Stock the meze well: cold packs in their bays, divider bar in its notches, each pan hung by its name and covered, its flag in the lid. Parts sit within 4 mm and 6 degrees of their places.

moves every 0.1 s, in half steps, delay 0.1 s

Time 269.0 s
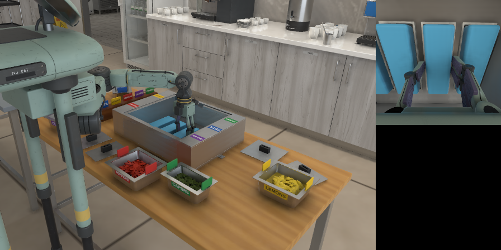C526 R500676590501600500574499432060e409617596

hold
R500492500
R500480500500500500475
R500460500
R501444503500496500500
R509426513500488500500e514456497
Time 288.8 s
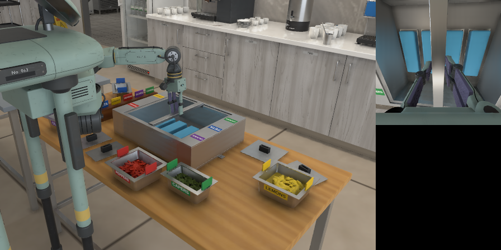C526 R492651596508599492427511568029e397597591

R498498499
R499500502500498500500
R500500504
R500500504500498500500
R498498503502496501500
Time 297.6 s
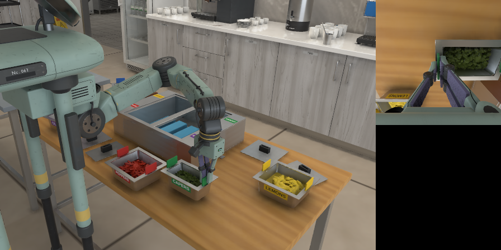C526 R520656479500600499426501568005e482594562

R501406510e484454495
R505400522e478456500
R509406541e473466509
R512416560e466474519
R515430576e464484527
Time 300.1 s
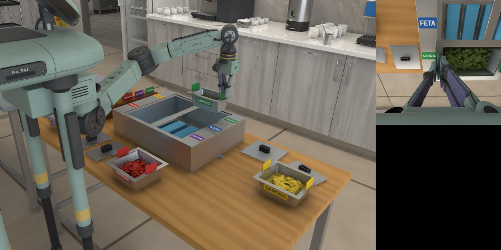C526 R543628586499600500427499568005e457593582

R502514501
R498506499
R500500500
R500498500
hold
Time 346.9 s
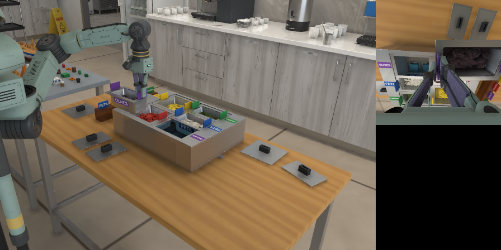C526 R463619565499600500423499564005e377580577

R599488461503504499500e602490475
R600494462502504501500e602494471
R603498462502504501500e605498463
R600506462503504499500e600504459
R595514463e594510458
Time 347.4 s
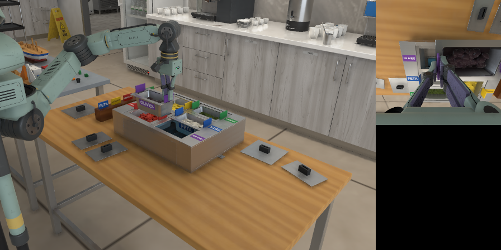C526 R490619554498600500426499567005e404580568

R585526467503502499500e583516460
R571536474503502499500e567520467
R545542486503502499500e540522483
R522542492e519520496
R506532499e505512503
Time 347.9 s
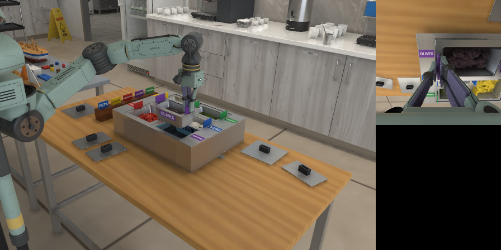C526 R506629547499600501427499568005e419586562

R501520503
hold
R500500500
R498498499502500504500
hold
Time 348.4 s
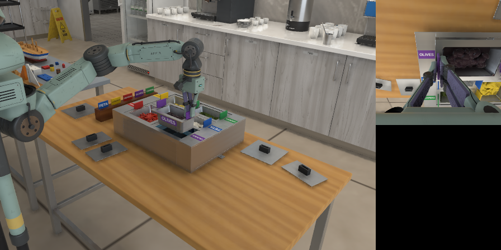C526 R506632547499600501427499568005e419587563

hold
hold
R497504501
R497516501
R498536499
R498552499
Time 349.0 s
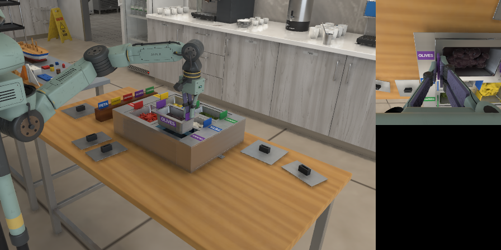C526 R506635547498600501427498568005e419589564

R498554499e496520509
R500550500e496516507
R499538502503500502500
R498526499
R498518499
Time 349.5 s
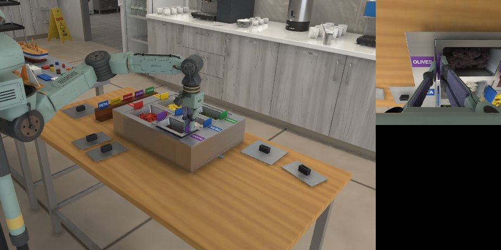C526 R505648547498600502427497568005e418594566

R500510500
R499508502
hold
hold
R500506500
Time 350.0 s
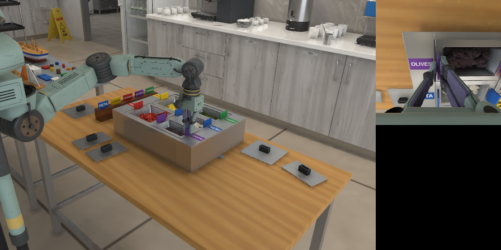C526 R505650547498600501427497568005e419595566

R500504500
R500498500
R500488500
R500470500
R498452499
R498444499e498474489
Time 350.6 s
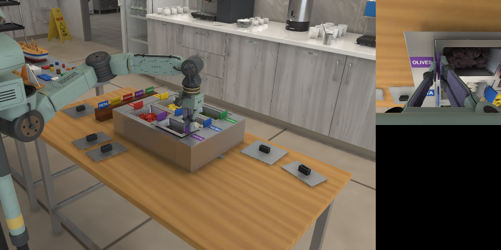C526 R505645547498600502427497568005e419593565

R500444500e499470487
R500450500e499476487
R500464500e500484488
R500476500e501490491
R500482500e502494494
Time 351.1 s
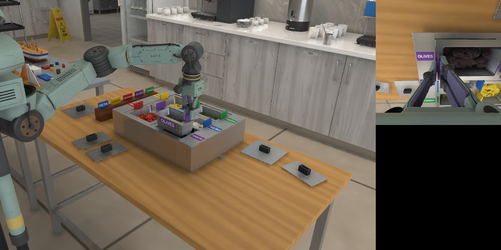C526 R505634547498600502427497568005e419588563

Re499494497
hold
hold
hold
R500504500503500499500
R500514500504500498500
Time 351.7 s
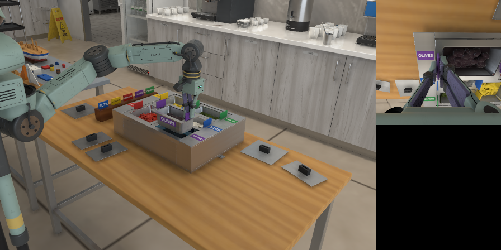C526 R505633547499600502427497568005e419588563

R500532500e490508508
R500548500e494516510
R500554500e496522509
R500550500e497522508
R499536502e497516505
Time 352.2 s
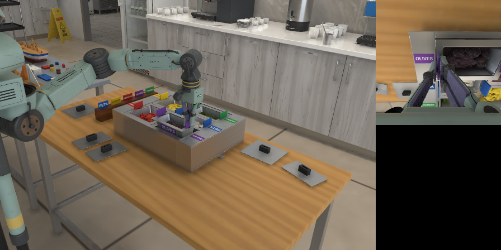C526 R506645547500600503427498568005e418593566

R498524499e498510503
R498516499e496508502
R500510500e500506500
R500504500
hold
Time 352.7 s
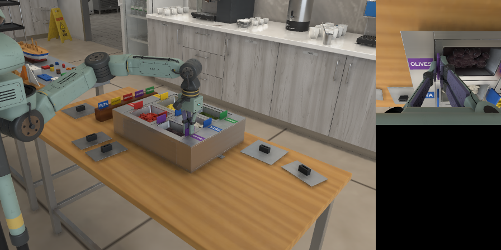C526 R505651547500600504427497568005e418595567

hold
R500502500498500499510
R500502500498500499509
hold
hold
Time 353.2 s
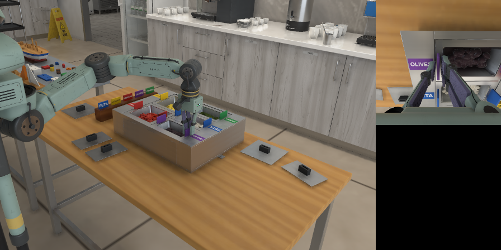C526 R505651547501600503427499568015e417595567

hold
hold
R500492500
R500480500
R500462500e498476492
R497448501500500500523
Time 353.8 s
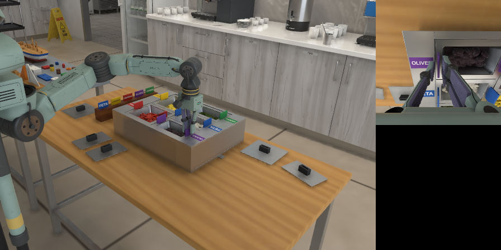C526 R505647547501600503427498568015e417593566

R487448501
R470460502500502500500
R442474508
R418488514499502502500e424484537
R405500515499504502500e410488540
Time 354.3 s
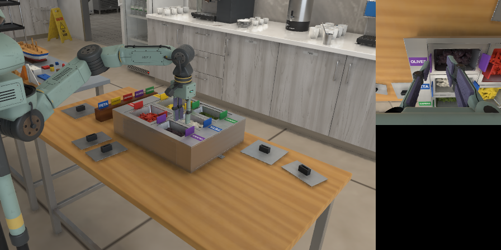C526 R494637549501600503428498569038e407587571

R399508513e404496538
R395516516497502501500e402502534
R392522516496504502500e400508531
R398526515e404512524
R399528513498502503500e403514518
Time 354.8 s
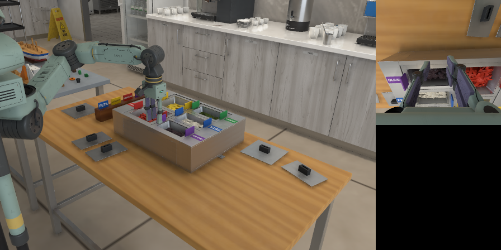C526 R466642553501600502430499571038e379588580

R399530513498502503500e401518513
R396534514499504502500e398522508
R400536514499504502500e396526502
R403538514498504503500e401526496
R405544515
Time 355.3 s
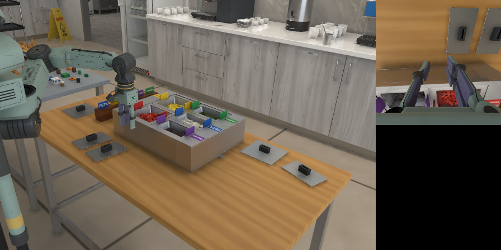C526 R439651557501600501432499574038e352594582

R408546514499502502500
R419548512497502501500
R435548508
R456546505499502502500
R475542503e477516492
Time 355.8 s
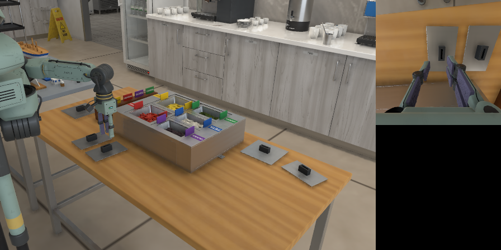C526 R420663561501600500433500575038e330604578

R487530501
R496520502
hold
R500502500
R500500500
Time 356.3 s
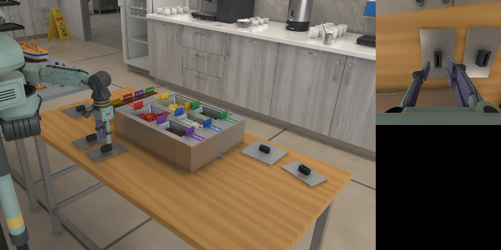C526 R418668561500600500434500575038e329605577

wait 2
R500506500
R499514497
R499528497
R501536498
R500536500
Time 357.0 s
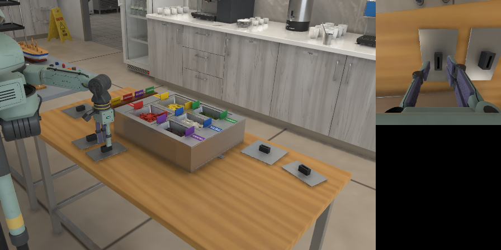C526 R418674561500600500434500575038e329608578

R500530500500500500462
R500520500
R500512500
hold
hold
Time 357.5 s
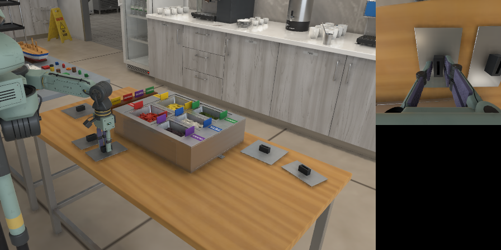C526 R418679560500600500434500575020e330611579

hold
R500490500
R500476500e499482497
R500454500e499468494
R500434500
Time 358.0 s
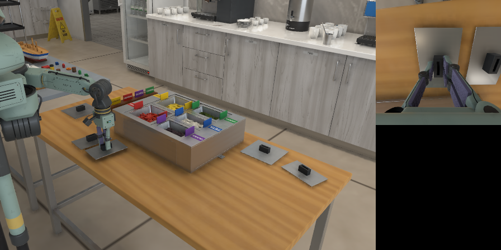C526 R418673560500600500434500575020e329608578

R504414500500502500500
R514400500500508500500
R535400501499520502500
R557404501499532502500e566456516
R575420501500542500500e582462520
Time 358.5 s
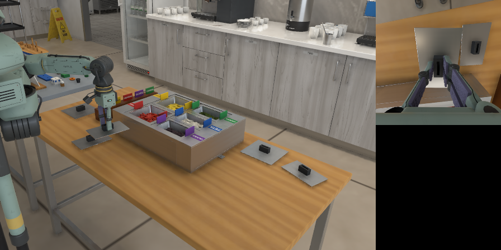C526 R423651561500600500442500581020e333599578

R589432502500550500500e597474522
R594450501500554500500e604486519
R597460501501556498500e605494515
R599468502501558498500e605500510
R600476503501558498500e602500504
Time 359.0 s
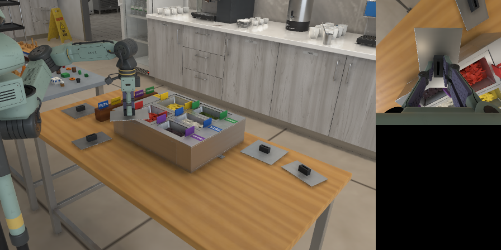C526 R450634561499600500492500600020e365593583

R600486503501558498500e602502497
R598492503501556498500e595506492
R599498502501558498500e596512488
R596502502501556498500e592512483
R589510502501552498500e582510479
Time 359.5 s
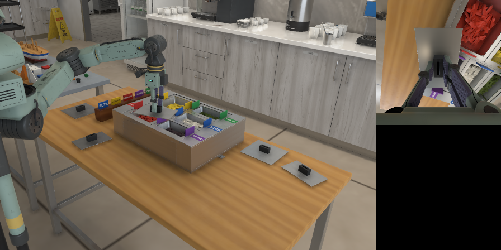C526 R474632561499600499540501592020e387594581

R580516501501546498500
R560526503502536497500
R541530503502524497500
R521526501501512498500
R506520502
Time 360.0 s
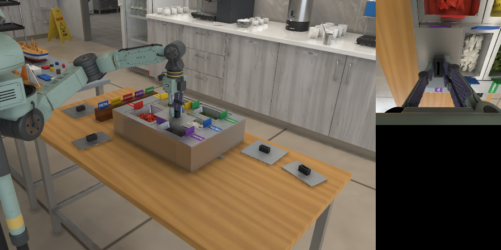C526 R491638561499600500568500573020e405599576

R499512502
hold
hold
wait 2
R500506500
R499514502500498500500
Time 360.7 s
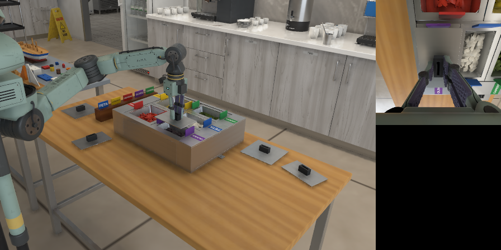C526 R491640561499600500568500573020e405600576

R499526502
R500534500
R500534500e495510504
R500526500
R500516500
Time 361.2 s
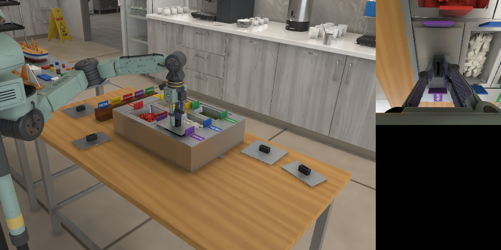C526 R491648561499600500568500574020e404603577

R500510500
R500506500
hold
hold
R500500500502500501510
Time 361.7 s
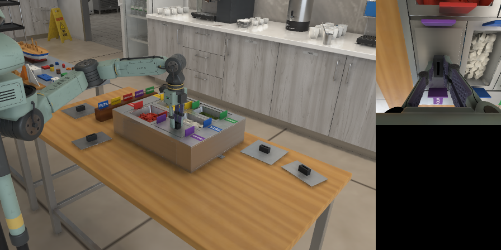C526 R491650561499600500568500574020e404604578

hold
hold
hold
hold
hold
R500490500
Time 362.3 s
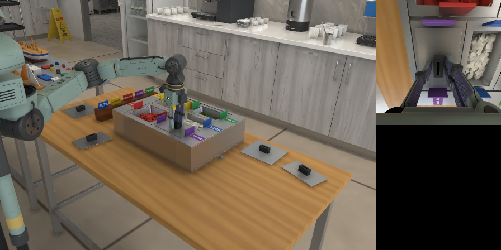C526 R491650561499600501568500574030e404604578

R500478500500500500508
R498458499
R493442500500498500500
R471442505500488500500
R444452514500474500500e446470513
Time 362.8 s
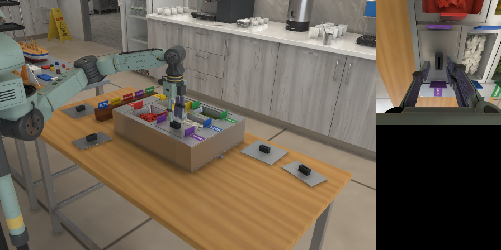C526 R488639561499600501565500576038e402599577

R418468521500462500500e419476522
R399482523500454500500e398484525
R395498523497452501500e386468515
R389508524497450501500e379468508
R389514524499450502500e384486504
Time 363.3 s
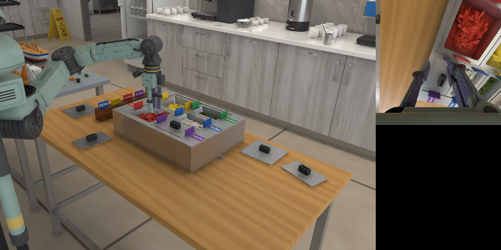C526 R462635568500600501529499596038e375592582

R392518523499452502500e388500500
R395522523499452502500e390504494
R392528523499452502500e387508487
R395532523499454502500e391512480
R397534524499454502500e396514473
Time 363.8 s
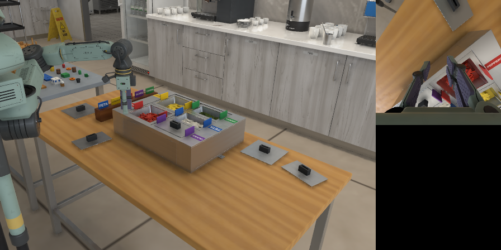C526 R433641574500600501484499599038e344593580

R397538524499454502500e393518467
R401542522497454501500e399520461
R403548521499456502500e408522458
R408552522500458500500e413526454
R420556517500464500500e428526456
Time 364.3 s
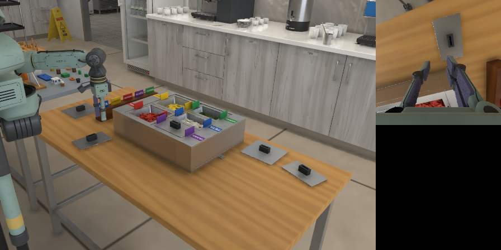C526 R407653581500600500445500583038e317599569

R436556514499472502500
R459554509501482503500
R478548505502490501500
R492534502500496500500
R497520501
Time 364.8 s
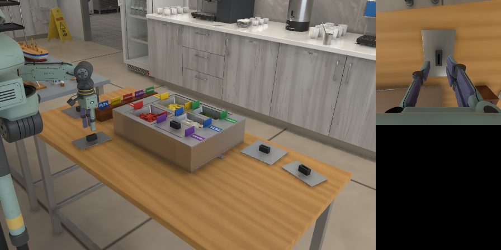C526 R397667583500600500433500574038e308606564

R499510502
hold
hold
hold
R500506500
R500514500
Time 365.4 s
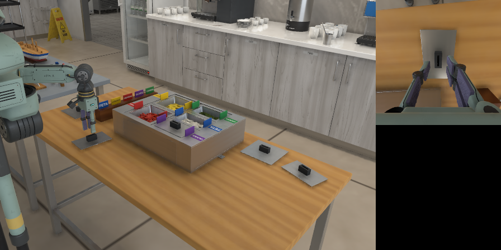C526 R396668583500600500433500574038e308607564

R501528498
R500536500e499512502
R500536500e497510501
R500532500501500498462
R500520500
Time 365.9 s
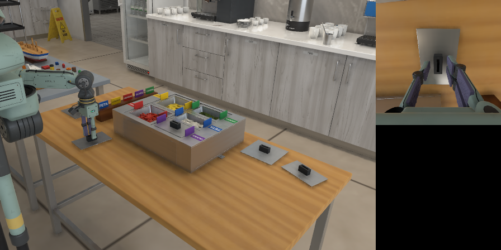C526 R397677583500600500433500574037e308611565

R500512500
hold
R500502500
hold
hold
